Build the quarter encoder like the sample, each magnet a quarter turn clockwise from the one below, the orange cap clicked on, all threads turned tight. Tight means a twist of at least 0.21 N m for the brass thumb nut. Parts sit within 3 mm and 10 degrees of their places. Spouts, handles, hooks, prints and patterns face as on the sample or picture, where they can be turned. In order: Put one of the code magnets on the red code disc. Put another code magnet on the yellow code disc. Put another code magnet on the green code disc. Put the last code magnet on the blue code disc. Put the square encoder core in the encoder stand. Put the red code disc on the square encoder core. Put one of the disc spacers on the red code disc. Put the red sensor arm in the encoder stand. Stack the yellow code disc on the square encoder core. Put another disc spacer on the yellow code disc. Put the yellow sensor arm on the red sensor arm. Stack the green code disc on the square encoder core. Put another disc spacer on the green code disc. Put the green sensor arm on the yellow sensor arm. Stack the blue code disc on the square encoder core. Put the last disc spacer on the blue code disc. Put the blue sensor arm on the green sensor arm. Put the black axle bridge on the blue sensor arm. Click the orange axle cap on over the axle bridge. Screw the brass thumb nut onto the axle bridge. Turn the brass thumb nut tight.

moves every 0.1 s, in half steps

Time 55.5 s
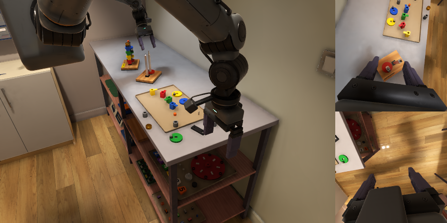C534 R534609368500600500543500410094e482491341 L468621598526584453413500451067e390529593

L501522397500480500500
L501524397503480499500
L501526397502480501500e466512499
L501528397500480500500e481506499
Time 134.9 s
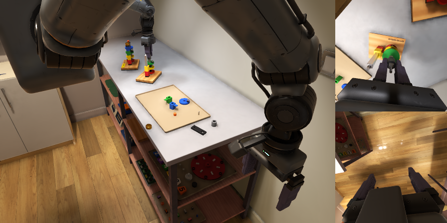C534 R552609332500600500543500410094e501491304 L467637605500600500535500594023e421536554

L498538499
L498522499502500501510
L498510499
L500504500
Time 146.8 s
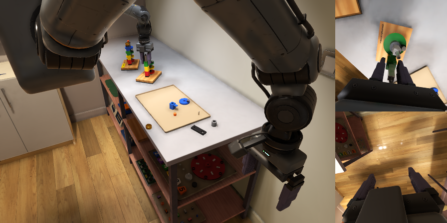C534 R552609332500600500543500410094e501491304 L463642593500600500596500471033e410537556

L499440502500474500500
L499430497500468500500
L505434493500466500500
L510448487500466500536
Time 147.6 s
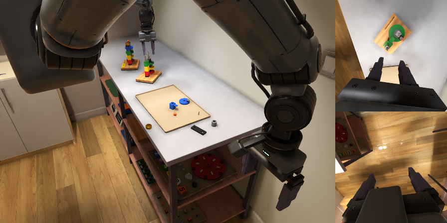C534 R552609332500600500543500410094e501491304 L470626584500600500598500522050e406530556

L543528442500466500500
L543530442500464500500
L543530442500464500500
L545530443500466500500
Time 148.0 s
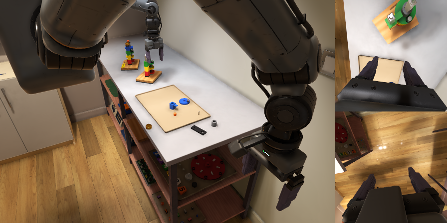C534 R552609332500600500543500410094e501491304 L480632571500600500588500547069e413534556

L546530441500466500500
L544530440498464499500
L543532442498464499500e539516488
L543530442500464500500e547518487
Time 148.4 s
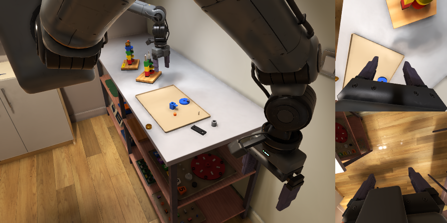C534 R552609332500600500543500410094e501491304 L490639558500600500572500569069e422538554

L545530443500466500500e545522484
L543530442500466500500e546522482
L543530442500464500500
L545530443500464500500
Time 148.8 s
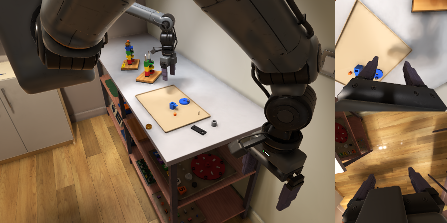C534 R552609332500600500543500410094e501491304 L500646545500600500551500586069e433543549

L545530443501466498500
L545528443501466498500
L543530442500464500500
L543530442500464500500
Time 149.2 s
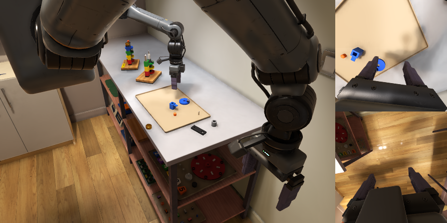C534 R552609332500600500543500410094e501491304 L510653532500600501525499597069e443550543

L543530442500466500500
L542530444500466500500e543526457
L537524452498472499500e537518463
L526516468500480500500
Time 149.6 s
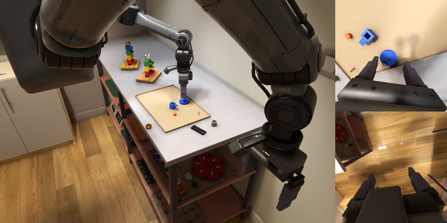C534 R552609332500600500543500410094e501491304 L518659521500600500502500600069e453556534

L511508483500490500500
hold
L499500502
hold
L500502500
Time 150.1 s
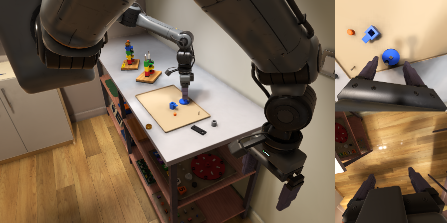C534 R552609332500600500543500410094e501491304 L519659520500600500500500600069e455557532

L500512500
L500524500
L500536500
L500542500
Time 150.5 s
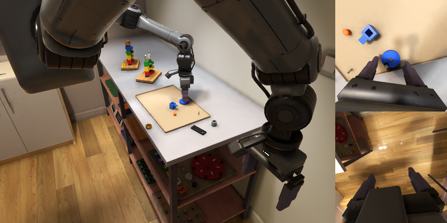C534 R552609332500600500543500410094e501491304 L519664520500600500500500600069e456559530

L500536500
L500522500
L500510500
L500504500
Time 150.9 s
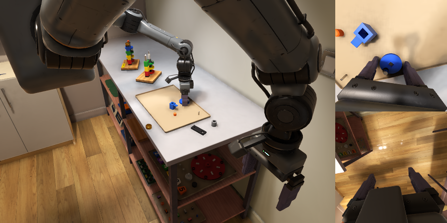C534 R552609332500600500543500410094e501491304 L519670520500600500500500600069e456563528

hold
L500500500500500500460
L500500500500500500460
L500500500500500500460
hold
L500500500500500500460
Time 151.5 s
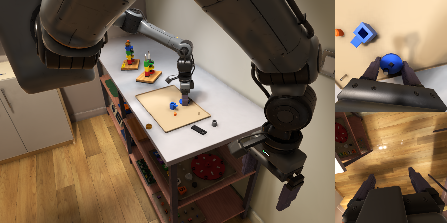C534 R552609332500600500543500410094e501491304 L519670519500600500500500600057e456563528

L500500500500500500490
L500500500500500500490
L500500500500500500490
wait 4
L498482504500506500500
L493464512500514500500
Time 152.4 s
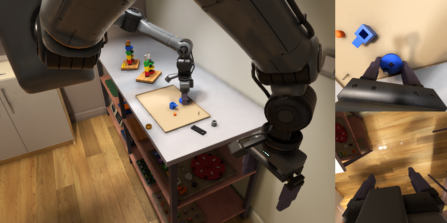C534 R552609331500600500543500410094e501491304 L519667520500600500503500600057e456562529

L478454538500522500500
L462452562500530500500
L455452574500534500500e452452554
L454454576500534500500
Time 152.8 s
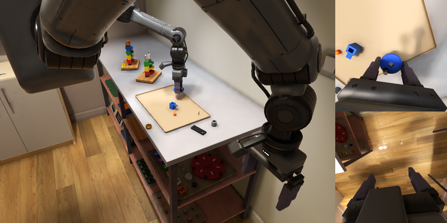C534 R552609332500600500543500410094e501491304 L510657534501600500526500597057e447553539

L454456576500532500500
L452456580500532500500
L453456578500532500500
L453456578499532502500
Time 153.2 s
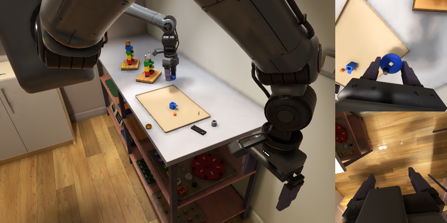C534 R552609332500600500543500410094e501491304 L500647551501600500549500587057e435545548

L453456578499534502500
L453456578502534501500e453464520
L451456577502532501500e458464518
L453456578500532500500e460470514
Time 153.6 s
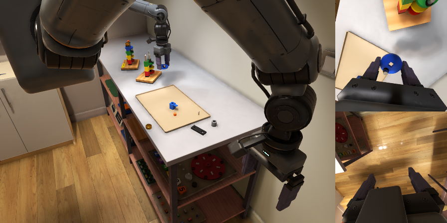C534 R552609332500600500543500410094e501491304 L489637568500600500570500572057e425537553

L454456581500534500500e465474512
L453456578500534500500e468474509
L454456576500532500500
L453456578502532501500
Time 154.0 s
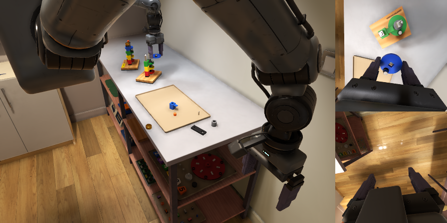C534 R552609332500600500543500410094e501491304 L478627586501600499586500552057e418532555

L453456578502534501500
L454460576500534500500
L459476568500534500500
L467498554502534501500
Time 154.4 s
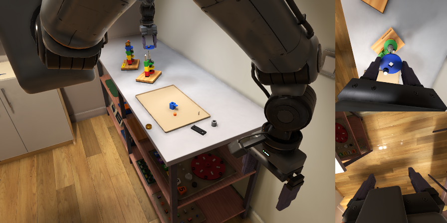C534 R552609332500600500543500410094e501491304 L469620602500600499596500528057e416529555

L480520533502528501500
L492532514500518500500
L498522504500510500500
L500508500
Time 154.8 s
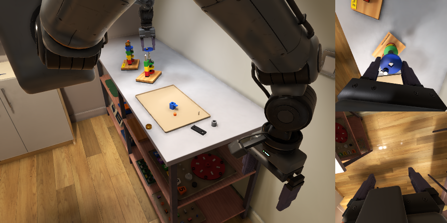C534 R552609331500600500543500410094e501491304 L467625605500600499599500516057e418531555

hold
L500500500
L500502500
L499510502493498497500
L499520502485498494500
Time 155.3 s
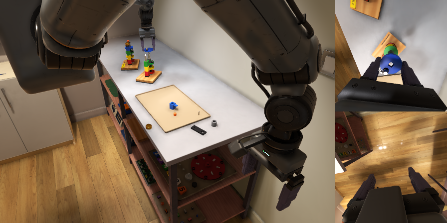C534 R552609332500600500543500410094e501491304 L467626605501600497599499516057e419532554

L499526502483498493500
L499524502486498492500
L499516502491500494500
L499510502494500498500
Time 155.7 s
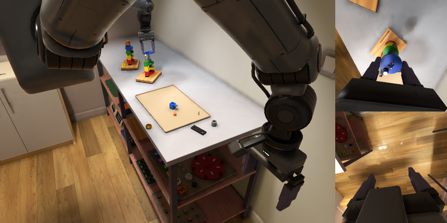C534 R552609332500600500543500410094e501491304 L467631605506599488598496517057e426538553

L501506498496496498500
L502504494496494498500
L503506493496492500500
L503506493
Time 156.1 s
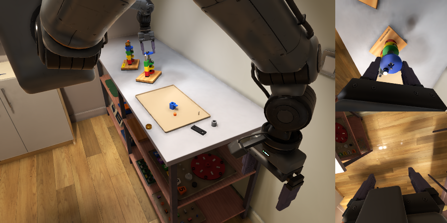C534 R552609332500600500543500410094e501491304 L467632605508598484598496521057e428540552

L502502496504510500500
L502500496512522503500
L501502498520510508500
L500504500523494512500
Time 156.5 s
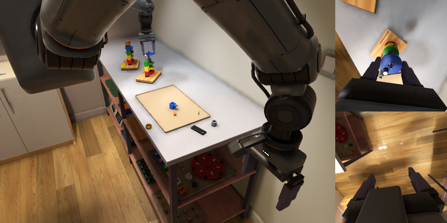C534 R552609332500600500543500410094e501491304 L467632605503600493599498514057e422537554

L500502500517492507500
hold
hold
hold
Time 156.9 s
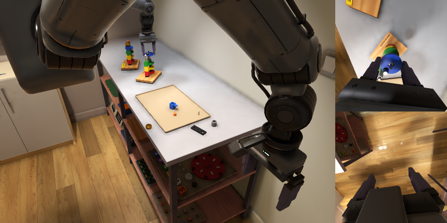C534 R552609332500600500543500410094e501491304 L467633605500600500599500517057e419536554

L500510500
L499520502
L499524502
L499522502
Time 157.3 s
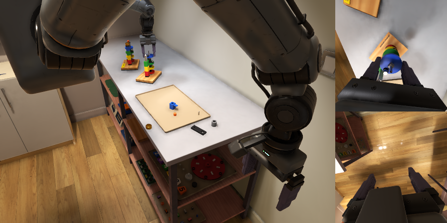C534 R552609332500600500543500410094e501491304 L467636605500600500599500517057e421538554

L500518500
L500514500500500500511
hold
hold
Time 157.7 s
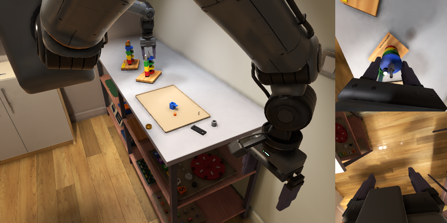C534 R552609332500600500543500410094e501491304 L467639605500600500599500517061e421539554

hold
hold
hold
L500480500
L503456497500502500500
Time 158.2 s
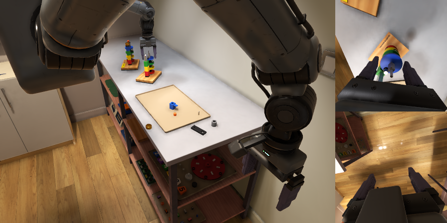C534 R552609331500600500543500410094e501491304 L467638605500600500599500517068e421539554

L512430486500508500500e481452505
L521418465502514501468
L532436442504522502500
L547466422504528500500
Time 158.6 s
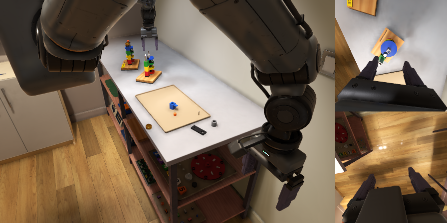C534 R552609332500600500543500410094e500492304 L470623599500600502600500509068e415529555

L553496412504532500500
L553516412504534500500
L555526412504534500500
L556528411504534500500
